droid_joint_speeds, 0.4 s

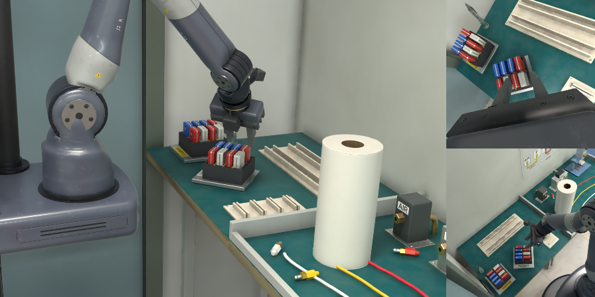R joints 7 25 116 55 35 82, 448 56 119, 32 43 -84, 73 -68 -7, 41. Torso joints 468. Base. Camera -234 -1405 677, 38 86 -34, 92 -39 3

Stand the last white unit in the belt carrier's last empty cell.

[0.15, -0.46, 0.13, -0.34, 0.28, 0.30, 0.14, 0.000, 0.000, 0.000, 0.000]
